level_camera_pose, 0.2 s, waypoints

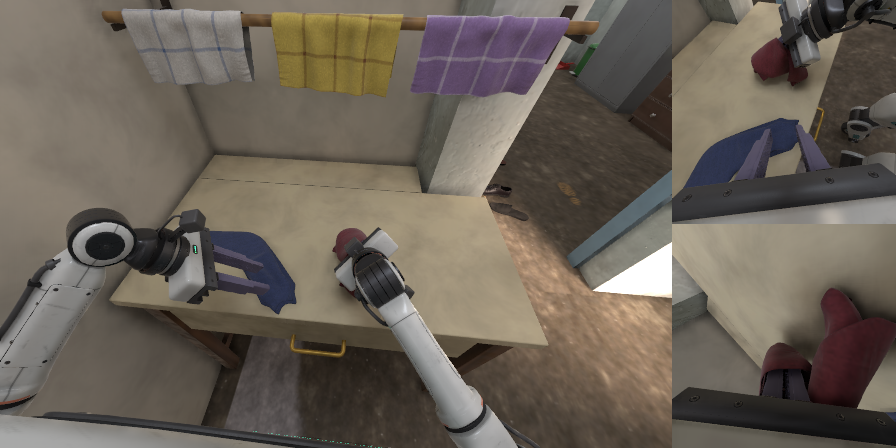R 48 517 395, -8 61 79, -72 51 -47, 5. L -159 461 258, 52 82 23, 41 0 -91, 44. Base. Head 6 49. Camera 1339, 0 75 66, 100 0 0
R512629349492561579428551453005 L460615315552582523541500409044 B500500500 E500500

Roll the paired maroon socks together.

R511630349491562578428550452004
